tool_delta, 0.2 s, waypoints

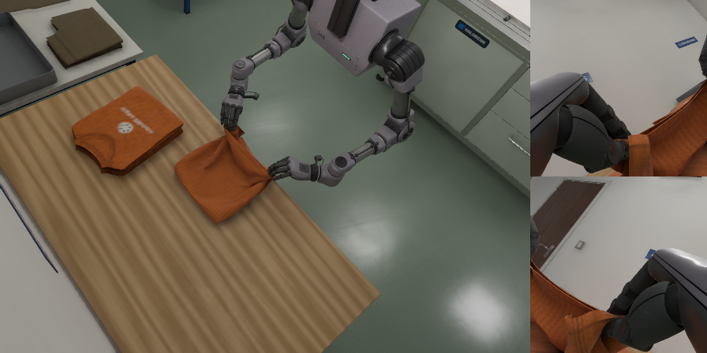R 78 1257 1014, -9 58 -81, -12 -82 -57, 0, tips 15 36 125, 21 49 125, 5 48 126, -11 47 122, -28 48 109. L 232 1257 836, -81 58 3, 58 81 3, 0, tips 15 -38 125, 21 -51 126, 5 -51 126, -11 -47 121, -28 -48 109. Base. Camera 1362, 14 84 53, 99 -16 0

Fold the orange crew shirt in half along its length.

R504488503498500500500t505536482i498479490m500488493r500500500 L505513503502500501500t505464481i498522490m500511495r500500501
